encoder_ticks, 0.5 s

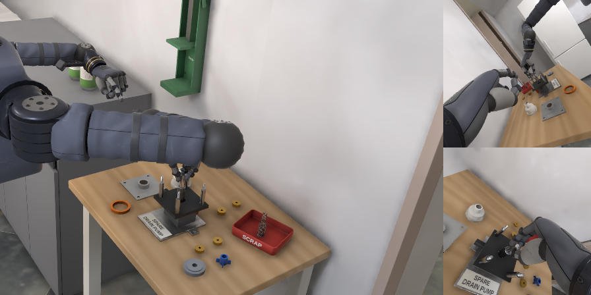R joints 91 41 -114 123 36 -74 100, 495 -131 143, 5 -2 -100, 100 -4 5, 3, tips 15 37 125, 24 54 126, 6 56 126, -10 42 56, -22 42 51. L joints 40 57 -45 83 142 -72 -88, 501 222 200, 3 -64 -77, -3 77 -64, 0, tips 32 -78 95, 29 -109 121, 6 -40 64, -10 -38 59, -22 -37 55. Torso joints 793. Camera -302 -1082 958, 61 62 -50, 76 -64 12
3084,2510,756,3449,2457,1206,3184,3,15,37,125,24,54,126,6,56,126,-10,42,56,-22,42,51,2506,2695,1541,2988,3665,1232,1043,0,32,-78,95,29,-109,121,6,-40,64,-10,-38,59,-22,-37,55,793

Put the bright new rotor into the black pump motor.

3082,2514,755,3454,2444,1200,3191,0,15,46,122,23,51,124,6,51,124,-10,42,56,-21,41,51,2506,2695,1541,2987,3665,1231,1043,0,33,-79,94,29,-110,122,6,-40,64,-10,-38,59,-21,-37,55,793
